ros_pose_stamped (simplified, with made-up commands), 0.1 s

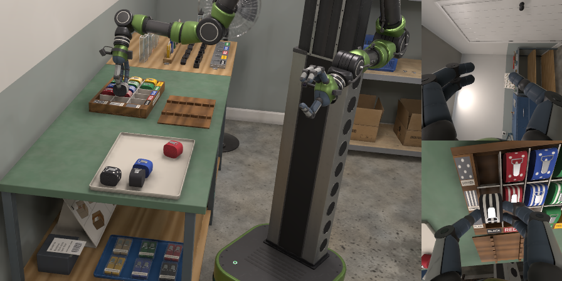R 350 -629 111, -1 -1 -100, -84 -54 1, 33, tips 0 -26 145, 12 25 146, -12 25 147. L 441 220 349, 99 -6 16, 17 11 -98, 55, tips 0 37 135, 12 -35 135, -12 -36 136. Base. Camera 1642 871 845, -70 -56 -44, -65 76 7
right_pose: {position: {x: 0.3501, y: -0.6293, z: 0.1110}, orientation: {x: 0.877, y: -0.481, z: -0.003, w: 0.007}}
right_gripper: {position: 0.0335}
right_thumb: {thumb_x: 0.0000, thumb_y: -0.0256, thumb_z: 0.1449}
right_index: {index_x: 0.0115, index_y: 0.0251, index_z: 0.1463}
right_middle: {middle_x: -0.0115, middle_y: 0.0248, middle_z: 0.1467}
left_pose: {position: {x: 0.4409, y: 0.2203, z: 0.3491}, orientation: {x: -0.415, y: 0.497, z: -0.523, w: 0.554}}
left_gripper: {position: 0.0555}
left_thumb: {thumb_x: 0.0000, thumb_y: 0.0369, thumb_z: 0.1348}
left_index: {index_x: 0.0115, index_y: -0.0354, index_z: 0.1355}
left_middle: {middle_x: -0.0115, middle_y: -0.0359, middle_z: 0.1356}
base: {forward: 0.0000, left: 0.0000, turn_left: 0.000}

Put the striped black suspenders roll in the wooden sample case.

right_pose: {position: {x: 0.3506, y: -0.6304, z: 0.1000}, orientation: {x: 0.879, y: -0.477, z: -0.006, w: 0.010}}
right_gripper: {position: 0.0189}
right_thumb: {thumb_x: 0.0000, thumb_y: -0.0164, thumb_z: 0.1425}
right_index: {index_x: 0.0115, index_y: 0.0181, index_z: 0.1444}
right_middle: {middle_x: -0.0115, middle_y: 0.0169, middle_z: 0.1447}
left_pose: {position: {x: 0.4408, y: 0.2198, z: 0.3492}, orientation: {x: -0.416, y: 0.497, z: -0.523, w: 0.554}}
left_gripper: {position: 0.0552}
left_thumb: {thumb_x: 0.0000, thumb_y: 0.0369, thumb_z: 0.1344}
left_index: {index_x: 0.0115, index_y: -0.0357, index_z: 0.1355}
left_middle: {middle_x: -0.0115, middle_y: -0.0363, middle_z: 0.1356}
base: {forward: -0.0001, left: -0.0001, turn_left: 0.000}
